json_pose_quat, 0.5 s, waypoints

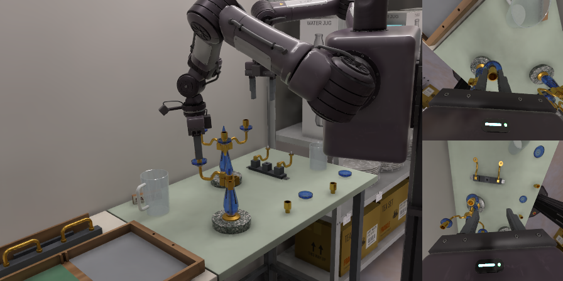R 441 -363 316, -1 0 -100, -99 14 1, 62. L 516 -15 214, -4 -1 -100, 50 -87 -1, 22. Base. Camera -75 1038 638, 44 -85 -30, -89 -44 -6
{"right": {"position": [0.441, -0.363, 0.316], "rotation": [0.002, 0.655, -0.755, -0.002], "gripper": 0.062}, "left": {"position": [0.516, -0.015, 0.214], "rotation": [0.002, -0.966, -0.257, 0.019], "gripper": 0.022}, "base": [0.000, 0.000, 0.000]}

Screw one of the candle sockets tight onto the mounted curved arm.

{"left": {"position": [0.516, -0.015, 0.213], "rotation": [-0.006, -0.962, 0.273, 0.013], "gripper": 0.016}}
